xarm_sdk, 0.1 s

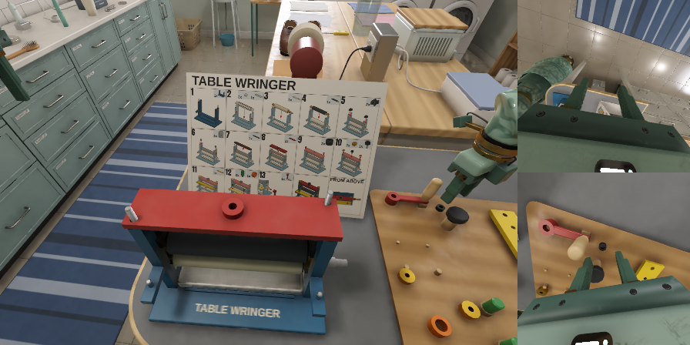R 583 -381 72, -1 -1 -100, 49 -87 0, 42. L 496 463 286, 0 1 -100, 100 5 0, 54. Base. Head 7 45. Camera 179 9 498, 70 8 -71, 12 -99 0
right.set_servo_cartesian([583.0, -381.0, 72.2, -179.9, 0.8, 29.6])
right.set_gripper_position(322)
left.set_servo_cartesian([496.4, 463.2, 286.4, -179.8, -0.5, 92.9])
left.set_gripper_position(415)
base.move(0.0, 0.0, 0.0)
head.move(6.7, 45.3)

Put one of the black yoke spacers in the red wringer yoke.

right.set_servo_cartesian([583.7, -380.2, 57.2, -180.0, 0.5, 30.2])
left.set_servo_cartesian([496.3, 463.3, 286.4, -179.7, -0.5, 92.9])
base.move(0.0, -0.1, 0.0)
head.move(6.8, 45.3)
